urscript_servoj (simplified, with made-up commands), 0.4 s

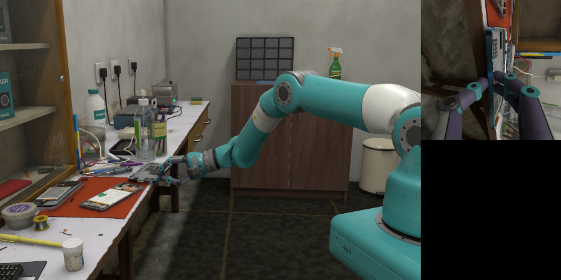R joints 78 77 63 95 59 -154, 354 -580 7, 84 -45 -32, 26 -18 95, 4, tips 0 -10 123, 10 9 124, -10 8 123. Torso joints 435. Camera 592 433 369, -34 -91 -25, -94 35 -1
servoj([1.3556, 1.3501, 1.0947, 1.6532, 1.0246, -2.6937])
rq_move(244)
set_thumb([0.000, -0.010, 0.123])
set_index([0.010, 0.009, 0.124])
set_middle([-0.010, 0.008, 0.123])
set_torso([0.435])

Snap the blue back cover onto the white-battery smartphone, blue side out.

servoj([1.3558, 1.3506, 1.0939, 1.6526, 1.0247, -2.6939])
rq_move(255)
set_thumb([0.000, 0.003, 0.117])
set_index([0.010, -0.001, 0.120])
set_middle([-0.010, 0.000, 0.120])
